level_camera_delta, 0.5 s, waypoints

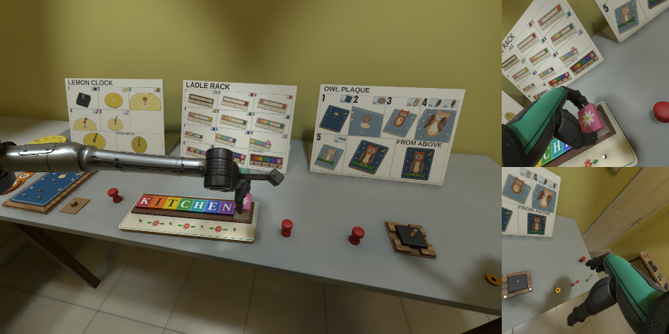R 474 225 183, 0 100 -1, 84 1 54, 96, tips 15 -12 123, 21 106 124, 4 106 125, -13 107 122, -28 104 102. L -35 429 382, 0 100 0, -13 0 -99, 52, tips 15 -13 125, 24 -80 126, 6 -80 125, -10 -43 56, -22 -42 51. Base. Head 11 32. Camera 495, -2 63 77, 100 3 0

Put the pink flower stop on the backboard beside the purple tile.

R500500500t500500500 L500515495500498495485t501487499i500507499m500506499r500500500l500500500 B500500500 E500500
